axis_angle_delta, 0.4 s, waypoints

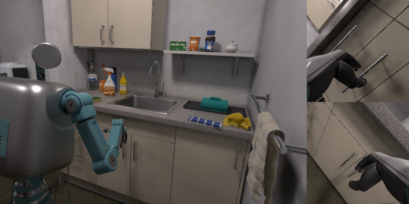R 479 -253 104, 9 1 -100, 98 19 9, 40, tips 15 19 124, 21 74 125, 4 75 125. L 608 332 48, 77 -2 -64, -64 1 -77, 36, tips 15 -21 124, 21 -72 125, 4 -72 126. Base. Camera -552 -835 706, 91 33 -25, 35 -93 5

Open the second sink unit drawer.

right gripper: 4.1; thumb: 0.0 0.0 0.0; index: 0.0 0.0 0.0; middle: 0.0 0.0 0.0
left position: 1.6 0.0 -1.0; rotation: 0.46 0.63 0.63 0.1; gripper: 3.6; thumb: 0.0 0.0 0.0; index: 0.0 0.0 0.0; middle: 0.0 0.0 0.0
base: 0.0 0.0 0.0
